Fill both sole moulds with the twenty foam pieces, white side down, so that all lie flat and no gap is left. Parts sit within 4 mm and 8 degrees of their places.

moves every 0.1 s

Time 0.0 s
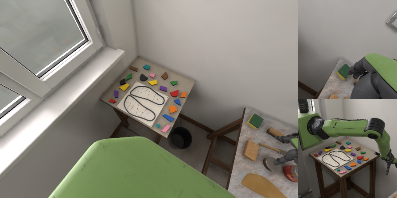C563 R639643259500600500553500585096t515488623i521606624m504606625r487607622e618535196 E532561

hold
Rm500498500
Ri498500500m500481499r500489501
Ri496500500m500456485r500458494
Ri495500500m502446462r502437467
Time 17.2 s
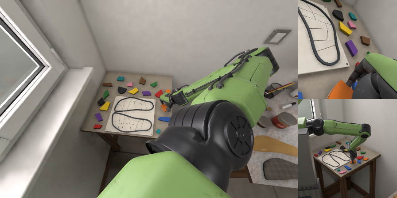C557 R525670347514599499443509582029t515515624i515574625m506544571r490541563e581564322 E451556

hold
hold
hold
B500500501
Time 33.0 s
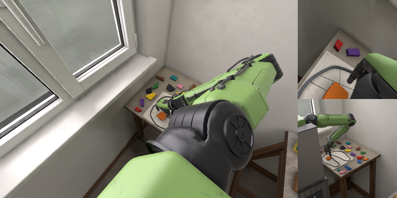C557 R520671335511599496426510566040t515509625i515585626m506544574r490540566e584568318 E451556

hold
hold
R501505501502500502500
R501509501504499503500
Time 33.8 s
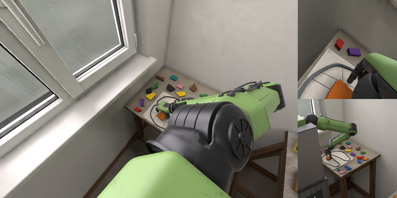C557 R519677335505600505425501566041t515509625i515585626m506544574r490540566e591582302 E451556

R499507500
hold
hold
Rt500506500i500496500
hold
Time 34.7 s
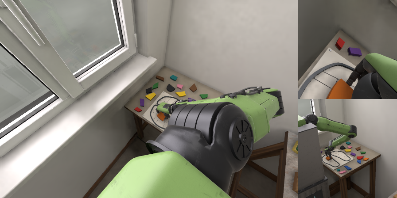C557 R519679335504600506425499566030t515516625i515578626m506544574r490540566e591585299 E451556

Rt500504500i500494500
Rt500502499i500496499
Rm500500498r500501499
Ri500498499m500500497r500501498
hold
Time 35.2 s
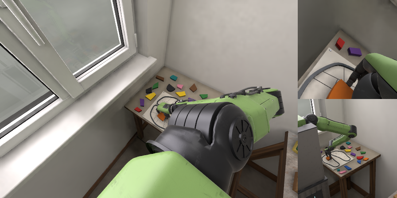C557 R519679335504600506425499566029t515516624i515575625m506544572r490541565e591585299 E451556

Rt501503500i501498500m500500498r500500498
hold
R500498500
R500495500499500499500
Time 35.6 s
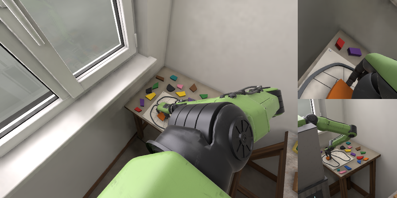C557 R519678335505600505425500566029t516516624i515576625m506544570r490541563e591584299 E451556

R497490498498498498500
R493485493498495498500
R490486486498492498500
R490490478499487499500
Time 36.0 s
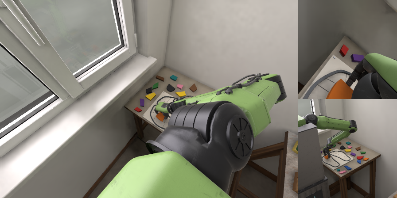C557 R516673331507600503419503558028t516516624i515576625m506544570r490541563e590577306 E451556

R495497477500486500500
R501505482500488502500
R504508488500492502500
hold
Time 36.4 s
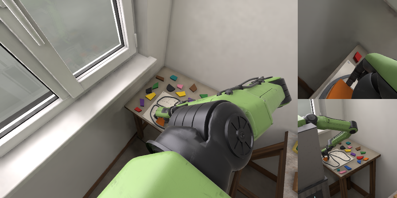C557 R516674324504600505411502545028t516516624i515576625m506544570r490541563e591578303 E451556

hold
hold
R499500501
hold
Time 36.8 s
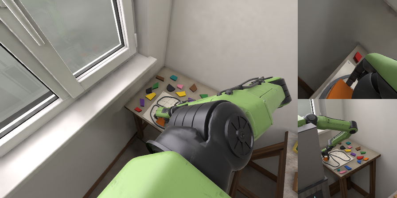C557 R516674324504600505411502545028t516516624i515576625m506544570r490541563e592578303 E451556

R500500501
hold
hold
hold
R499502500
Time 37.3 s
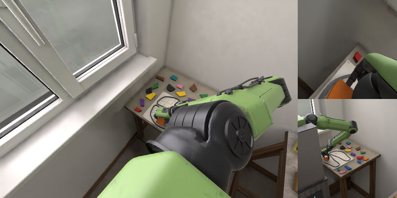C557 R516674325504600505411502545028t516516624i515576625m506544570r490541563e591578304 E451556

R499507500e500508500
R500512500e500512499
R500511500e500512499
Re500506500
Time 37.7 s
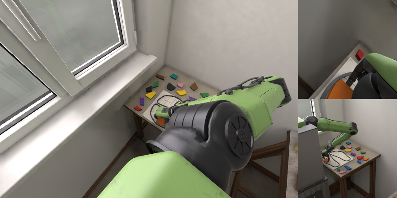C557 R516674325504600505411502545028t516516624i515576625m506544570r490541563e591578304 E451556

R499501500
hold
hold
hold
Rt500501500i500499500
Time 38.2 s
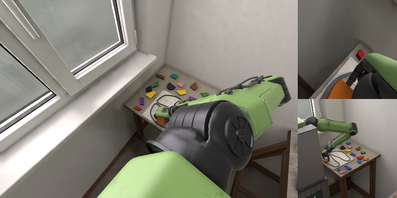C557 R516674325504600505411502545028t516516624i515576625m506544570r490541563e591577304 E451556

Rt500499500i500499500
Rt500498500i500502500
Rt500497500i500503500
Rt500496500i500504500
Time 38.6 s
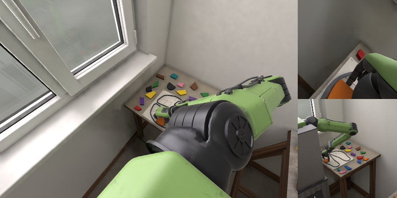C557 R516674325504600505411502545032t515514624i515578625m506544570r490541563e591577304 E451556

Rt500497500i500504500m500500501r500500501
Ri500503500m500500502r500500502
Ri500502500m500500503r500500503
hold
Rm500500502
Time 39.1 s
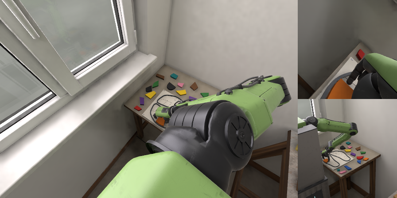C557 R516674325504600505411502545036t515511624i515582625m506544574r490541566e591577304 E451556

hold
hold
R500498500e501499498
R500495500e501495498
R500493500e501493498
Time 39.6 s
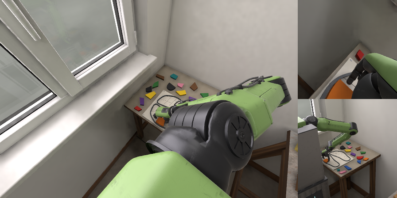C557 R516674325504600505411502545036t515511624i515582625m506544574r490541566e591578304 E451556

R500495500e500495499
R500498500e500498499
hold
hold
R499496501499500499500
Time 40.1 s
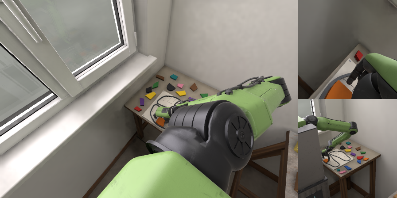C557 R516674325504600505411502545036t515511624i515582625m506544574r490541566e591577304 E451556

R498491503498501497500
R495488511497502497500
R493488522496504499500t500501500
R496492536494506501500
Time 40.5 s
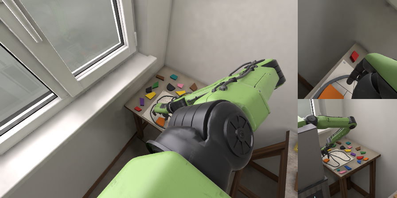C557 R514670330507600500413506548036t515511624i515582625m506544574r490541566e585568317 E451556

R501496548492507502500i500499500
R510500554491507503500t500503500i500497500m500500499r500500499
R521502555491507504500t499500500i500499500m499500500r500500501
R533501551492508505500t500503500i500497500m500500499r500500499
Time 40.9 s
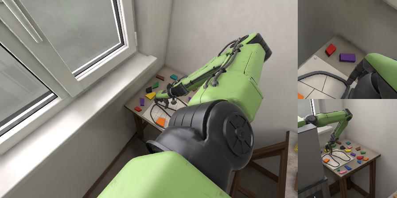C557 R519669352502599486418510556034t515513624i515580625m506544574r490541565e575558329 E451556

R543499546494510504500t500501500i500499500m500500501r500500501
R550499538495512502500t500503500i500497500m500500499r500500499
R554499532496512501500t500499500i499500500m500500501r500500501
R556499527498512500500t500501500
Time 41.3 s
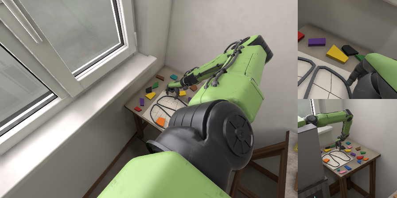C557 R536669367495598478426511566031t515515624i515578625m506544574r490541565e576560327 E451555

R558499523499513498500i500499500
R559500518501515497500t500503500i501497500m500500498r500500499
R560501514502516497500t500502500i501498500m500500499r500499500
R561499511503516497500t500503500i500497500m500500499r500500499
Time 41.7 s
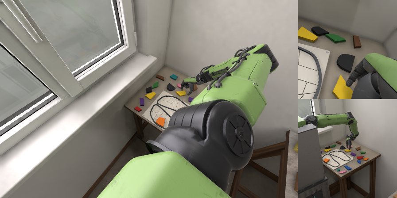C557 R566668378493598479445513582028t515517624i515576625m506544573r490540566e581564322 E451556

R561497509503516496500t499500500i500501500m500500501r500500501
R560502504505517495500
R558509499507517495500t500499500
R547516493508516495500
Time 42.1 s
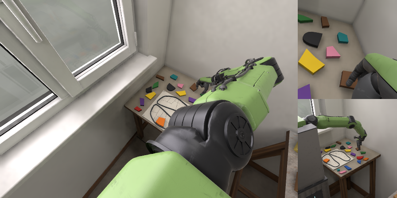C557 R589669380494599487465510593028t515517624i515577625m506544574r490540567e586570314 E451556

R533520489506513494500r500500499
R516513493504507496500
R504504499
hold
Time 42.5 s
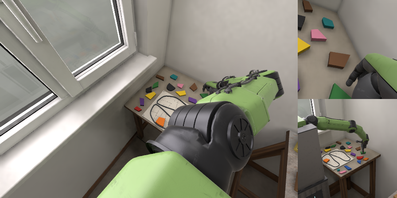C557 R602675377498600495480505598029t515517624i515577625m506544574r490540566e588576309 E451556

R499500500
hold
hold
hold
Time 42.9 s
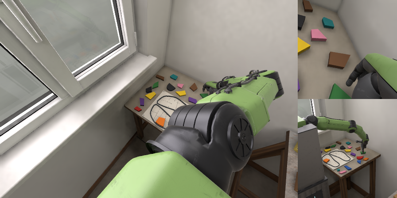C557 R602675377498600495480505598029t515517624i515577625m506544574r490540566e588576309 E451556

R500499500
hold
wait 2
R499508499503501499500
R499515498505502498500t500504500i500496500
